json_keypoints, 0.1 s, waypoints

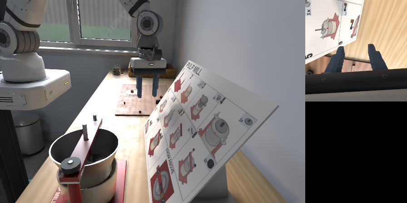R 561 -159 1008, 0 0 -100, -95 -31 0, 45. Base. Camera 541 -743 1202, 7 93 -36, 100 -5 6
{"arm": {"points": [561.6, -159.6, 1127.6, 592.1, -148.9, 1007.6, 530.6, -169.3, 1007.7]}, "base": [0.0, 0.0, 0.000]}

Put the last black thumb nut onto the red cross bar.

{"arm": {"points": [605.6, -72.1, 1097.6, 634.4, -55.8, 977.8, 577.4, -86.7, 977.5]}, "base": [0.4, 0.0, 0.000]}
